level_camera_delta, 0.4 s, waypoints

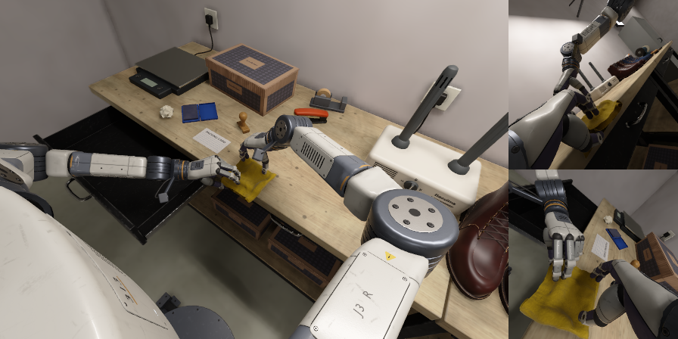R 18 564 492, 0 100 0, -72 0 69, 67, tips 15 5 125, 24 88 126, 6 88 125, -10 40 66, -22 39 60. L -53 603 442, 74 67 3, -67 74 -3, 31, tips 15 -24 124, 24 -70 125, 6 -70 125, -10 -40 66, -21 -39 60. Base. Camera 1510, 2 77 64, 100 -3 0

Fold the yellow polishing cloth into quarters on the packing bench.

R500500500500500500499t500500500i500500500m500500500r500500500l500500500 L503488498500500500499t500500500m500500500r500500499l500500500 B500500500
